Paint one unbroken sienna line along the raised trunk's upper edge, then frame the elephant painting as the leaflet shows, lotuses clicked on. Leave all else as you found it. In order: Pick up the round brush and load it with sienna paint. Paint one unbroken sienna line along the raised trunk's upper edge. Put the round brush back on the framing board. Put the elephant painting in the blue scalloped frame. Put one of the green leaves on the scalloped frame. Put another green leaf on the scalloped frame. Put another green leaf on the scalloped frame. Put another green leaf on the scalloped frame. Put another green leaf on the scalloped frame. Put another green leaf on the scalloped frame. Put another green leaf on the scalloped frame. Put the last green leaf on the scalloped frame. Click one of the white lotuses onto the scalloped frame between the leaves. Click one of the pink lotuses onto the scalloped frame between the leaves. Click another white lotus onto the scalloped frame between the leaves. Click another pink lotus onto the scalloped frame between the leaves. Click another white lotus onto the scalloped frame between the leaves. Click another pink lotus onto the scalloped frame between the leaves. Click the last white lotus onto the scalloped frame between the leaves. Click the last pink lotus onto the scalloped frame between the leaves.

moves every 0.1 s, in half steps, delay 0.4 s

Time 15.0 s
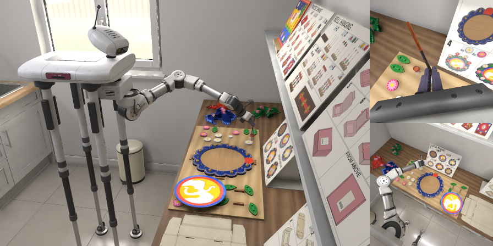C526 R608719685567571522539492408005e490654712

R504530524506504494500
R501524507
hold
R500500500
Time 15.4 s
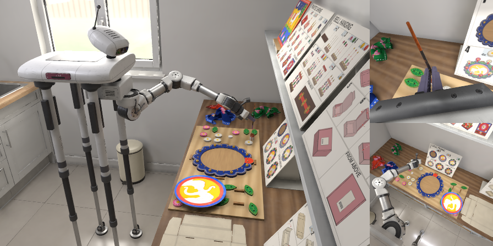C526 R611719698576561524532499405005e487655717

hold
hold
hold
hold
R503510497501500499500
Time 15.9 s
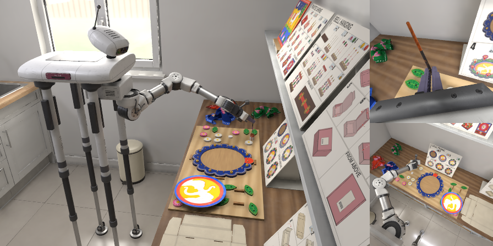C526 R611723700577559524530500405005e486658719

R506522497
R504532499
R501532501
R500532500
R500530500
R500518500
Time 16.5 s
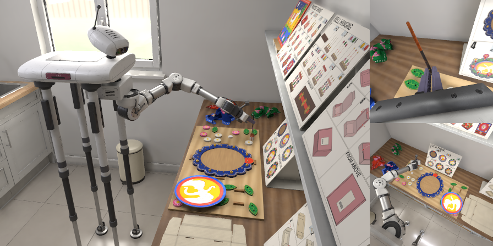C526 R612725700577559525530500405005e488661718

R500504500
R500484500
R500466500
R500450500
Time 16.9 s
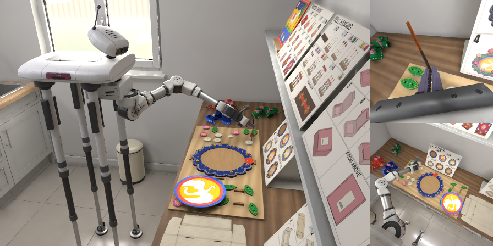C526 R612731700577559525531500405005e488664718

R497446497
R489454483500502500500
R478466463500506500500
R467482440500510500500
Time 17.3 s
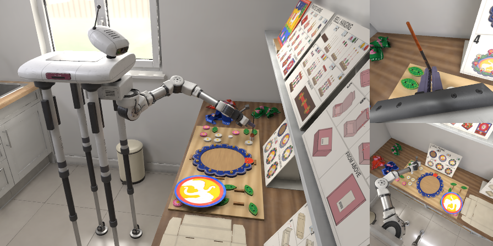C526 R612727700577558525530500405005e488660718

R459494425500514500500
R455500418500514500500
R454502417500514500500
R454502414500514500500e493506510
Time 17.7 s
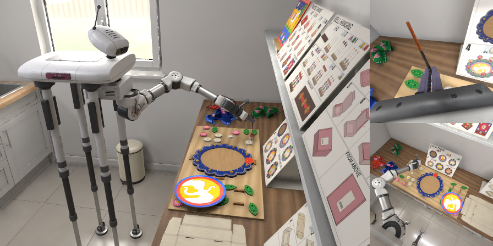C526 R610719697578558523529500404005e486656718

R452502415500516500500e495524515
R454502417499516501500
R455500418500514500500
R455500415500514500500
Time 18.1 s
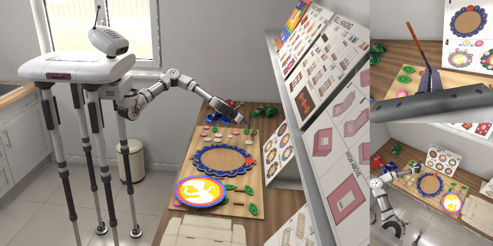C526 R601719681580558516520500402005e484652719

R454502414500514500500
R454502417499514501500
R452502415500516500500
R454500417500516500500
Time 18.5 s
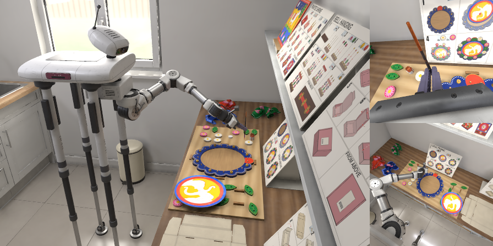C526 R590719662581558507508500400005e484654720

R454502417500514500500
R454502417500514500500
R452502415500514500500
R454500417500516500500
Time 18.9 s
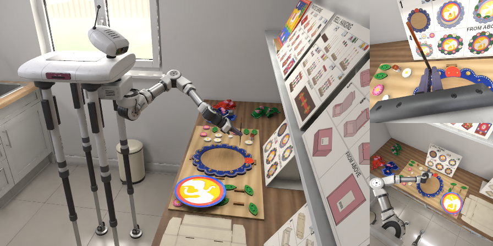C526 R581719647581558499499500400005e485654718

R454500417500516500500
R452502415500514500500
R452502415499514501500
R454500417500514500500
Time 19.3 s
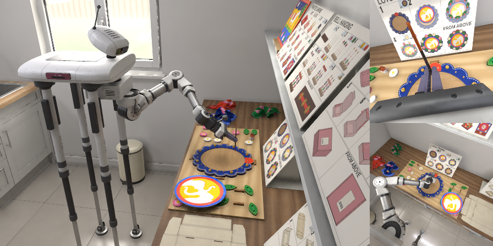C526 R572719630581558491489500401005e489654714

R454500417500516500500
R452502415500516500500
R454502417500514500500
R454500417500514500500
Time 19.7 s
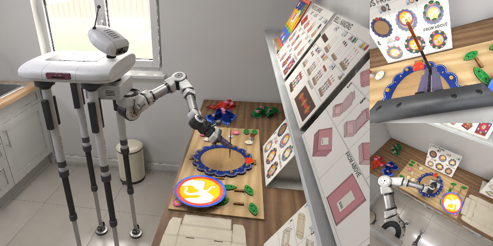C526 R561719612579558482478500402005e496654705

R452500415500514500500
R451500417500514500500
R451502417500516500500
R454502417500516500500
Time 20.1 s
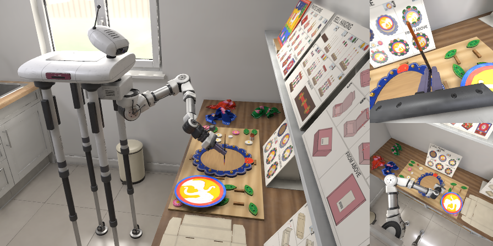C526 R552720597577558475469500405005e500655697

R454500417499514501500
R454500417499514501500
R452502418500514500500
R456510425500514500500
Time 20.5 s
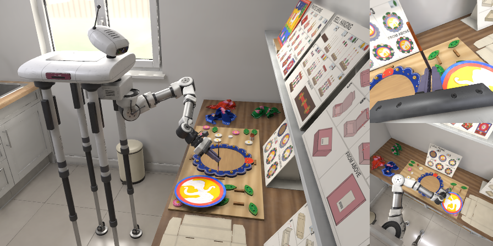C526 R541720578574558466458500409005e506656682

R463518435500512500500
R478528460500508500500
R491534481e503510475
R499524496
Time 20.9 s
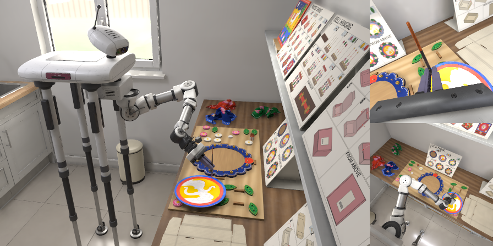C526 R531720561570558459450500414005e509658668

hold
hold
hold
hold
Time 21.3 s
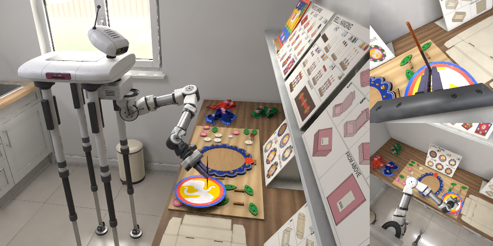C526 R527726554568558456446500416005e510660662

hold
hold
hold
hold
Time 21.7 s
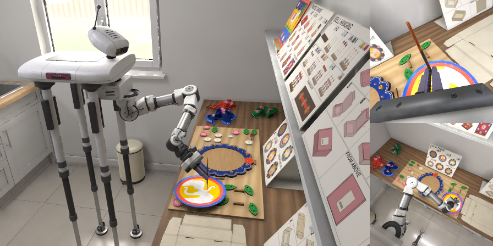C526 R527726554568558456446500416005e510660662

hold
hold
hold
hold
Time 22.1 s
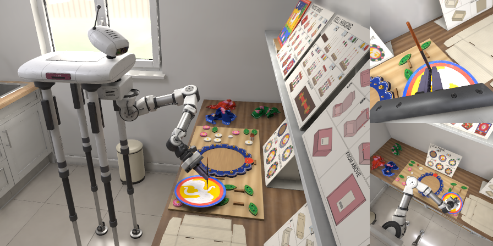C526 R527726554568558456446500416005e510660662

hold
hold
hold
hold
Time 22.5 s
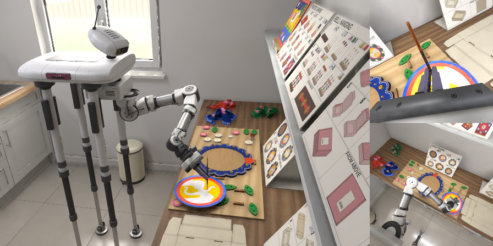C526 R527726554568558456446500416005e510660662

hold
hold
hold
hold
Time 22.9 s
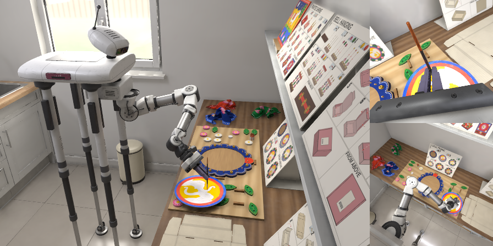C526 R527726554568558456446500416005e510660662

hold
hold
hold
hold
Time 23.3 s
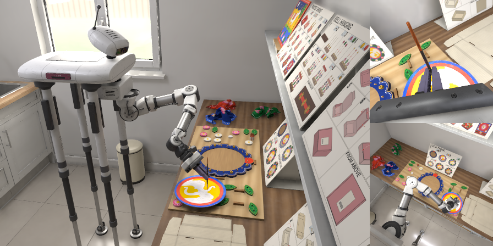C526 R527726554568558456446500416005e510660662

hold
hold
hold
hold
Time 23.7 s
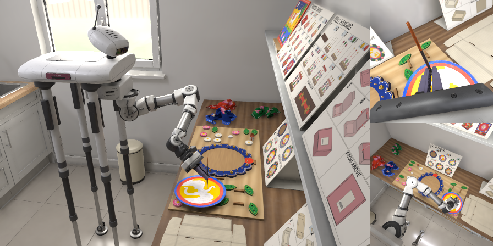C526 R527726554568558456446500416005e510660662

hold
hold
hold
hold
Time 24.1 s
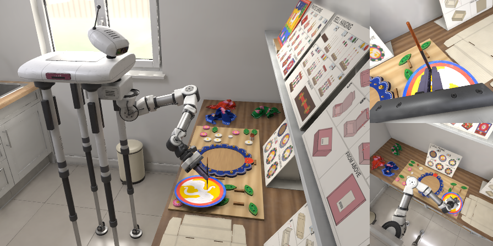C526 R527726554568558456446500416005e510660662

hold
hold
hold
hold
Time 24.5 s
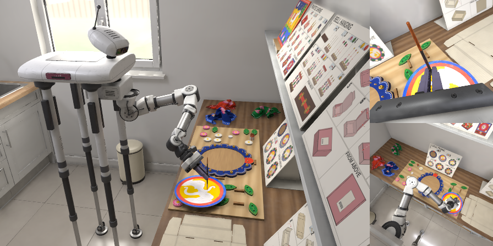C526 R527726554568558456446500416005e510660662

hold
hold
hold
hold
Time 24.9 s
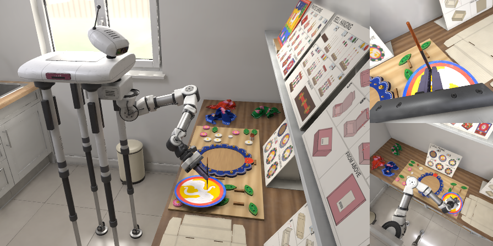C526 R527726554568558456446500416005e510660662

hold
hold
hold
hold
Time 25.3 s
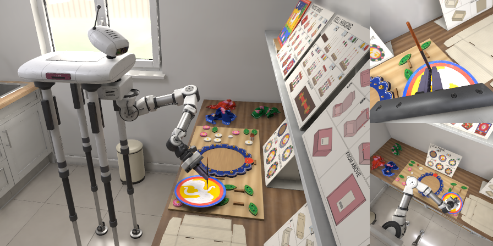C526 R527726554568558456446500416005e510660662

R497508500
R497514500
R497516500
R499512501
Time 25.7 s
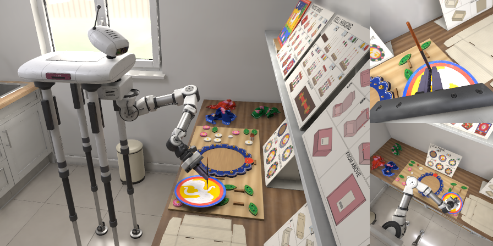C526 R527726554568558456446500416005e510660662

R501508501
R501504501
hold
hold
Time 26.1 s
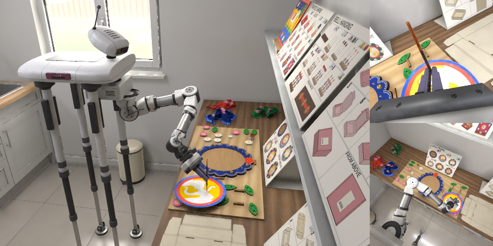C526 R527729554568558456446500416005e511662662

hold
hold
hold
hold
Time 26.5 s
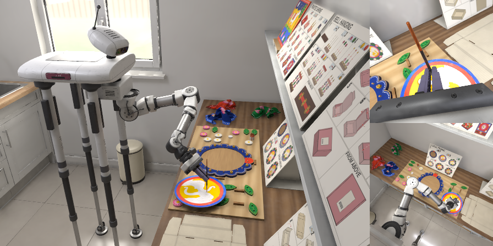C526 R527729554568558455446499416005e511662662

hold
hold
hold
R506504503
